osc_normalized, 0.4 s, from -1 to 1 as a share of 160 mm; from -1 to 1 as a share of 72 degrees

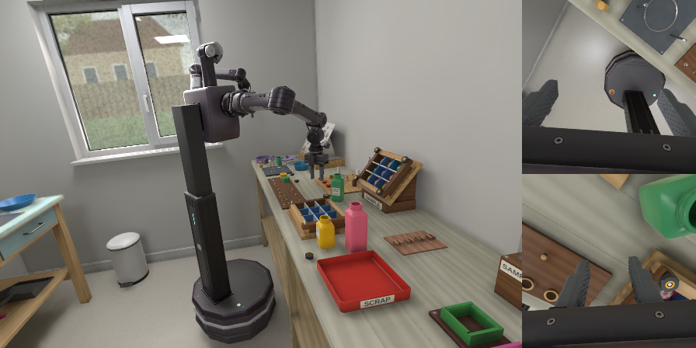R 315 -463 125, 0 0 -100, 13 -99 0, 42. L 444 255 406, 0 0 -100, 0 -100 0, 110. Base. Camera -641 -1281 552, 57 76 -30, 78 -62 -10

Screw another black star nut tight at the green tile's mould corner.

[0.325, 0.600, 0.003, -0.002, 0.001, -0.167, 0.24, -0.002, 0.000, 0.001, 0.000, 0.000, 0.000, -1.00, 0.000, 0.000, 0.000]
